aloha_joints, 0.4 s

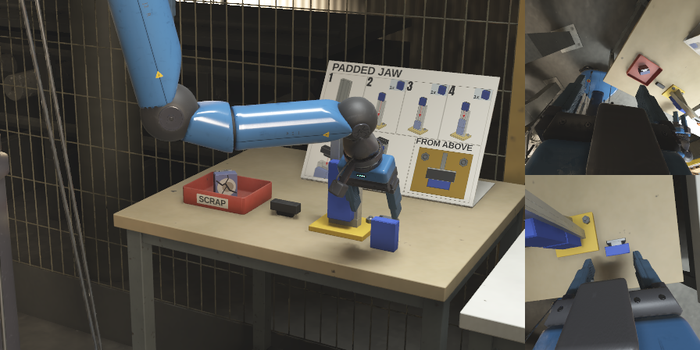R joints 71 5 87 23 -74 -54, 311 -621 894, 46 -16 -87, -34 -94 0, 72. L joints -29 57 57 0 -114 29, 632 -88 1179, 0 0 -100, 0 -100 0, 94. Torso joints 807. Base. Camera -1260 -673 1460, 94 16 -31, 17 -99 0
[-0.502, 0.998, 0.999, 0.000, -1.997, 0.502, 1.00, 1.237, 0.094, 1.520, 0.406, -1.299, -0.941, 0.76, 0.807, 0.000, 0.000, 0.000]

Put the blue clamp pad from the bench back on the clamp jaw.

[-0.503, 0.999, 0.996, 0.000, -1.995, 0.503, 1.00, 1.263, 0.113, 1.477, 0.422, -1.280, -0.976, 0.76, 0.807, 0.000, 0.000, 0.000]
